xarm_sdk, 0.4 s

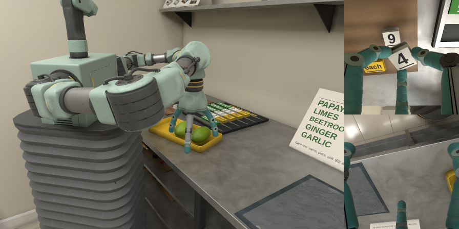R 440 -110 188, 0 0 -100, 0 100 0, 142, tips 0 -82 147, 71 41 147, -71 41 147. L 263 620 95, 0 1 -100, 95 -31 0, 37, tips 0 25 146, 24 -13 146, -24 -13 146. Base. Camera 523 -796 523, -19 91 -36, 98 20 0
right.set_servo_cartesian([440.2, -109.8, 187.8, 180.0, -0.1, 179.9])
right.set_gripper_position(850)
right.move_thumb(0.0, -81.8, 146.7)
right.move_index(70.7, 40.8, 146.7)
right.move_middle(-70.7, 40.8, 146.7)
left.set_servo_cartesian([262.8, 619.6, 95.1, -179.9, -0.4, 71.8])
left.set_gripper_position(220)
left.move_thumb(0.0, 25.3, 146.1)
left.move_index(23.6, -13.1, 146.1)
left.move_middle(-23.7, -13.1, 146.1)
base.move(0.0, 0.0, 0.0)

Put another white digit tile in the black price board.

right.set_servo_cartesian([440.1, -109.7, 187.6, 179.9, -0.2, 179.9])
left.set_servo_cartesian([353.3, 529.3, 106.7, -179.9, -0.1, 63.4])
left.set_gripper_position(132)
left.move_thumb(0.0, 18.2, 143.5)
left.move_index(13.4, -7.7, 142.4)
left.move_middle(-12.7, -8.0, 142.1)
